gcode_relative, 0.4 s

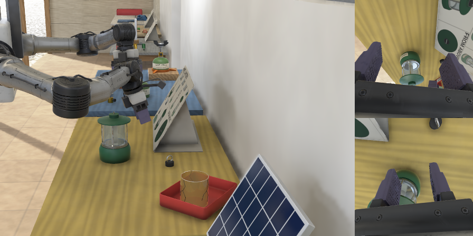R 525 -261 171, 31 3 -95, 5 -100 -1, 48. L 525 70 258, 4 -15 -99, 86 -49 11, 94. Base. Camera 231 -1813 643, 25 92 -29, 97 -26 1

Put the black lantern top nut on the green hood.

T1 G91 G1 X58.2 Y-38.0 Z-54.7 A-0.2 B2.0 C-1.3 S47.8
